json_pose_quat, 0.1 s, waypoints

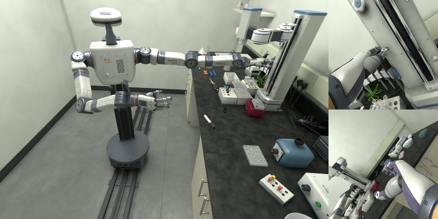R 583 230 264, -32 95 0, 95 32 0, 68, tips 15 6 124, 21 88 126, 4 88 125, -12 89 121, -28 91 108. L 384 1035 233, 23 63 -74, -16 -73 -66, 36, tips 65 -91 86, 33 -137 104, 5 -146 110, -22 -138 105, -48 -118 89. Base. Camera 1298 22 705, -78 23 -58, 27 96 1
{"right": {"position": [0.583, 0.230, 0.264], "rotation": [0.577, -0.411, -0.574, -0.411], "gripper": 0.068, "thumb": [0.015, 0.006, 0.124], "index": [0.021, 0.088, 0.126], "middle": [0.004, 0.088, 0.125], "ring": [-0.012, 0.089, 0.121], "little": [-0.028, 0.091, 0.108]}, "left": {"position": [0.384, 1.035, 0.233], "rotation": [0.348, -0.926, 0.117, -0.082], "gripper": 0.036, "thumb": [0.065, -0.091, 0.086], "index": [0.033, -0.137, 0.104], "middle": [0.005, -0.146, 0.110], "ring": [-0.022, -0.138, 0.105], "little": [-0.048, -0.118, 0.089]}, "base": [0.000, 0.000, 0.000]}

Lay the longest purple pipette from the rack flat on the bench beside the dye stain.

{"right": {"position": [0.583, 0.231, 0.264], "thumb": [0.015, 0.005, 0.124], "ring": [-0.012, 0.090, 0.122], "little": [-0.028, 0.092, 0.108]}, "left": {"position": [0.383, 1.036, 0.234], "rotation": [0.347, -0.927, 0.117, -0.081], "gripper": 0.038, "thumb": [0.069, -0.088, 0.087], "index": [0.033, -0.136, 0.105], "middle": [0.005, -0.145, 0.110], "ring": [-0.022, -0.136, 0.105], "little": [-0.047, -0.116, 0.091]}, "base": [0.001, 0.001, 0.000]}
